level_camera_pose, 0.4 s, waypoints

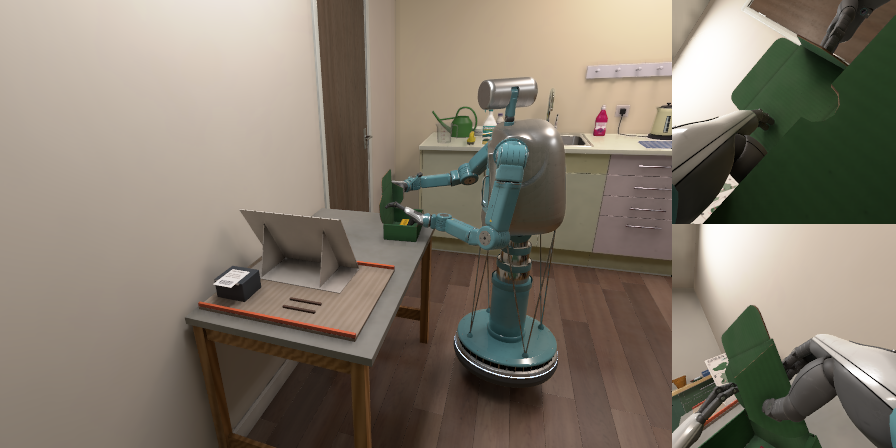R 254 617 1933, -19 24 -95, -94 -33 11, 42, tips 16 17 124, 21 73 126, 4 74 126. L 235 701 1761, -79 56 23, 51 82 -26, 96, tips 14 35 106, 21 -130 107, 4 -130 107. Base. Camera 771, -2 37 93, 100 6 0
R563654733481524405406467511042t500500500i500500500m500500500 L559675690421556523551582474096t500500500i500500500m500500500 B500500500

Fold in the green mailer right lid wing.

R559654729475524406407467516032t499501500i500489500m500491500 L558678690419554523549584476096t505508493m500500501
